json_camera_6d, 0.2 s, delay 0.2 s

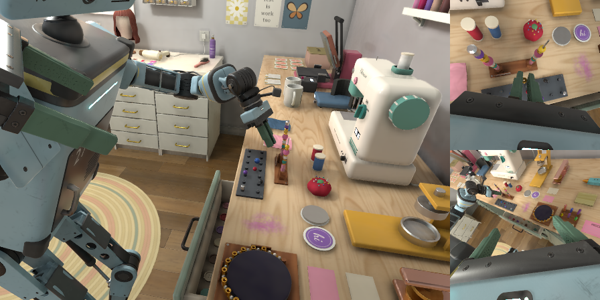R -145 -44 299, 59 32 75, 49 60 -64, 110. L 143 -25 886, 45 88 17, -52 41 -75, 11. Base. Camera 529, 4 -86 -50
{"right": {"position": [-0.145, -0.044, 0.299], "rotation": [0.647, -0.737, -0.194, 0.488, 0.596, -0.638], "gripper": 0.110}, "left": {"position": [0.143, -0.025, 0.886], "rotation": [0.723, -0.247, -0.645, -0.523, 0.414, -0.745], "gripper": 0.011}, "base": [0.000, 0.000, 0.000]}

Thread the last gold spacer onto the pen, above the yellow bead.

{"right": {"position": [-0.145, -0.044, 0.299], "rotation": [0.646, -0.738, -0.194, 0.488, 0.595, -0.638], "gripper": 0.110}, "left": {"position": [0.169, -0.061, 0.824], "rotation": [0.751, -0.269, -0.603, -0.465, 0.431, -0.773], "gripper": 0.008}, "base": [0.000, 0.000, 0.000]}
